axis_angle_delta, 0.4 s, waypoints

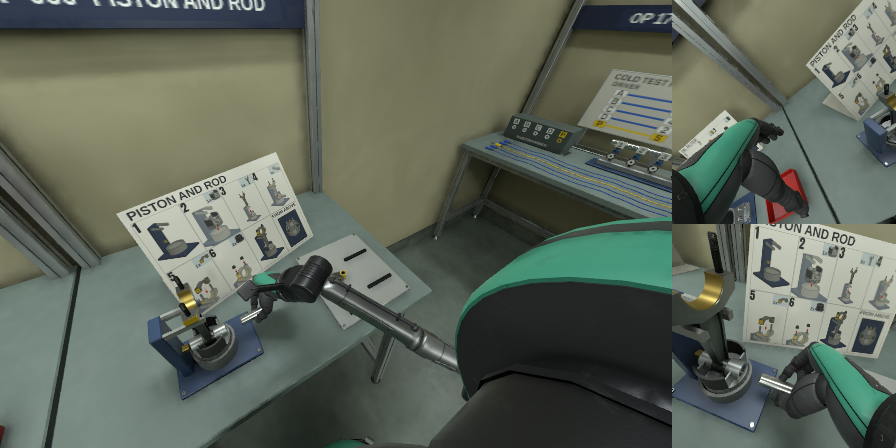R 431 -66 64, -1 42 -91, 100 -1 -1, 6, tips 15 32 124, 16 60 126, 6 45 62, -10 42 56, -22 42 51. L 402 271 312, 0 0 -100, -100 0 0, 96, tips 15 12 123, 21 -106 124, 4 -106 125, -13 -107 122, -28 -104 102. Base. Camera 89 -46 582, 63 -42 -65, -54 -84 2

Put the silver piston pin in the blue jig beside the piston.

right position: 0.0 2.1 0.0; rotation: 0.50 -0.76 -0.41 0.2; gripper: 0.0; thumb: 0.1 1.2 -0.3; index: 0.2 -1.3 -0.4; middle: 0.0 0.0 0.0; ring: -0.1 0.0 0.0; little: 0.0 0.0 0.0
left position: 0.0 0.0 0.0
